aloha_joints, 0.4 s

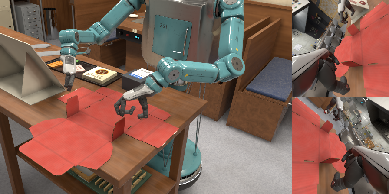R joints 44 25 -28 80 50 -63 -33, 608 -195 97, 20 -4 -98, 65 75 10, 28, tips 16 17 107, 16 77 108, 6 43 74. L joints 51 23 -41 77 50 -58 -25, 615 133 98, 20 4 -98, -62 78 -10, 29, tips 16 -16 107, 16 -77 108, 6 -44 75. Torso joints 333. Base. Camera 1260 601 630, -74 -47 -48, -57 82 6
[0.890, 0.402, -0.713, 1.346, 0.880, -1.016, -0.438, 0.30, 0.016, -0.016, 0.107, 0.016, -0.077, 0.108, 0.006, -0.044, 0.075, 0.768, 0.439, -0.481, 1.403, 0.871, -1.105, -0.571, 0.29, 0.016, 0.017, 0.107, 0.016, 0.077, 0.108, 0.006, 0.043, 0.074, 0.333, 0.000, 0.000, 0.000]

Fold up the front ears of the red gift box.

[0.730, 0.630, -0.629, 1.513, 1.194, -1.073, -0.676, 0.30, 0.015, -0.016, 0.107, 0.016, -0.076, 0.108, 0.006, -0.044, 0.075, 0.591, 0.639, -0.374, 1.525, 1.191, -1.180, -0.801, 0.29, 0.017, 0.017, 0.107, 0.015, 0.076, 0.108, 0.006, 0.043, 0.074, 0.333, 0.000, 0.000, 0.000]
